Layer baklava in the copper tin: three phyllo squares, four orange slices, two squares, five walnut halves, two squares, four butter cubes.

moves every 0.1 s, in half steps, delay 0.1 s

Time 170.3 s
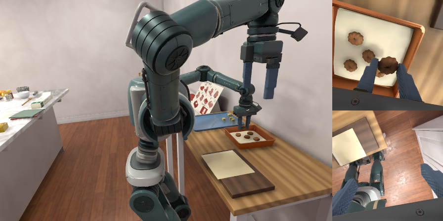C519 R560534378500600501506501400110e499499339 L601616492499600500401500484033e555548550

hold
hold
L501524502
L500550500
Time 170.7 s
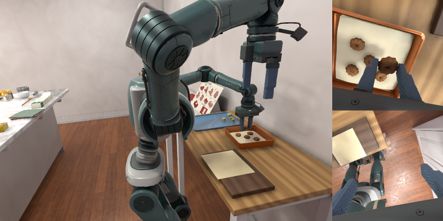C519 R560534378500600501506501400110e499499339 L602616490500600500401500484033e556548548

L498564501
L500562503
L500552500
L499540498
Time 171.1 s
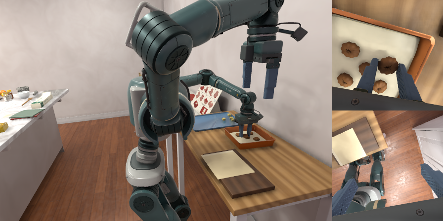C519 R560534378500600501506501400110e499499339 L602628491500600500401500484033e557553548

L500522500
hold
L500500500
hold
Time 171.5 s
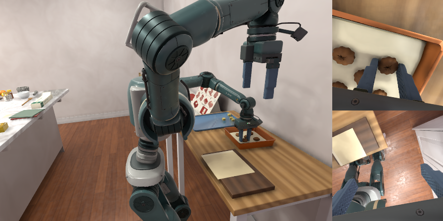C519 R560534378500600501506501400110e499499339 L602633490500600500401500484033e558556547

L500500500500500500508
hold
hold
hold
hold
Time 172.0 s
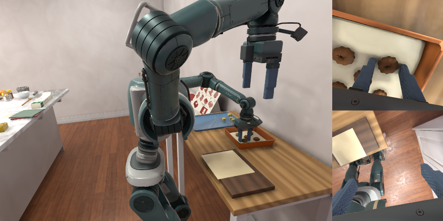C519 R560534378500600501506501400110e499499339 L602633490500600500401500484041e558556547

hold
L500476500
L500452500
L500430500
L500420500e494456505
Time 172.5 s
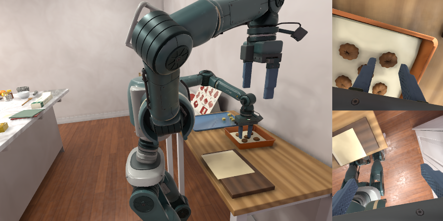C519 R560534378500600501506501400110e499499339 L602627491500600500401500484041e557554548

L502412499
L500414500
L500428500
L500446500
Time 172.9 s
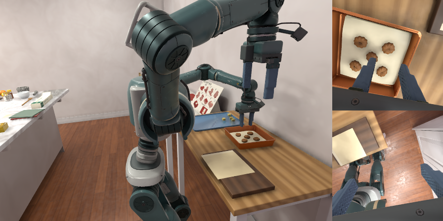C519 R560534378500600501506501400110e499499339 L602608490500600500401500484041e556545549

L500470500
L500490500
L500500500
hold
B500500499
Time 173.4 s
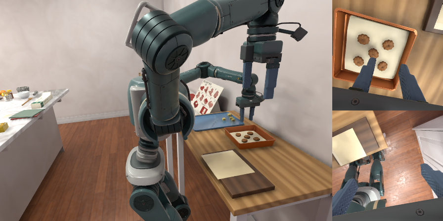C519 R560534378500600501506501400110e499499339 L602603490500600500401500484041e555542549

B498499493
B494496481
B490493467
B486491454
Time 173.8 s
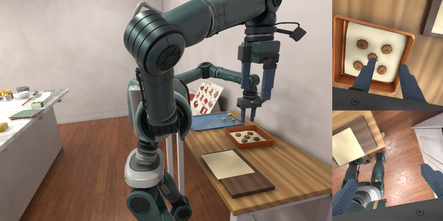C519 R556534374500600500502500400110e495499338 L602603485500600500401500487041e556542546

B482489443
B479488435
B477487429
B477486425
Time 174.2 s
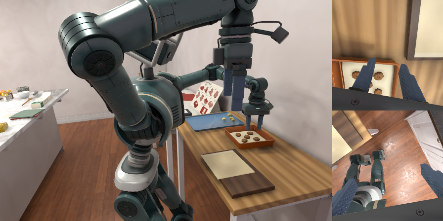C519 R534534357500600501484501401110e470499332 L599603459500600500400500505041e564542529

B477486424
B477487426
B478487431
B480488438
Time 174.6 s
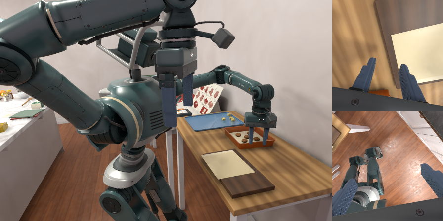C519 R502534342500600501463501407110e435499332 L588603426500600501404500527041e570542502

B483490447
B487493459
B492495472
B496497486
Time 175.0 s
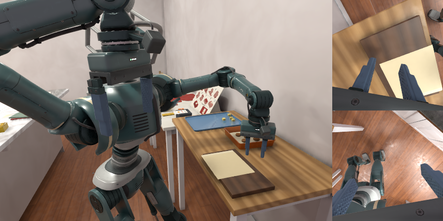C519 R480534336501600501450501414110e409499337 L577603407500600500409500541041e570542483

hold
hold
hold
hold
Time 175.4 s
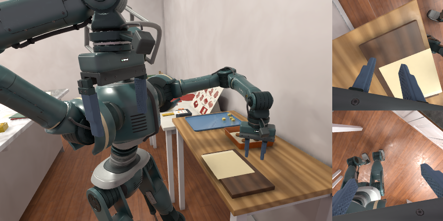C519 R478534336500600501448501414110e405499338 L576603405500600500409500542041e570542480

hold
L489504499501486494497
L476508499503472488496
L470508498504468486497
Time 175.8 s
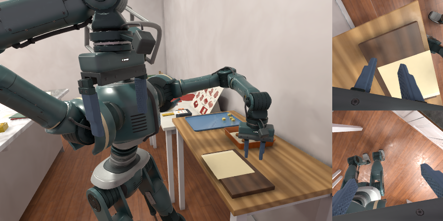C519 R478534336500600501448501414110e405499338 L574604405503600501407502536037e570542480

L470508498504466486500
L472508499503466485500
L472510499503466485500
L470508498504466486500
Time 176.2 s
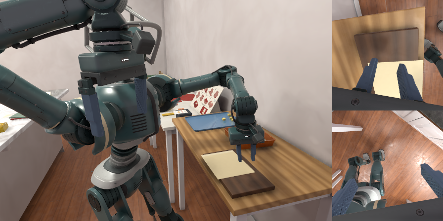C519 R478534336500600501448501414110e405499338 L568605405513599506402513512035e570539476

L469508499504466486500
L472508499504468486500
L472508499504466486500
L469508499504466486500e490488462
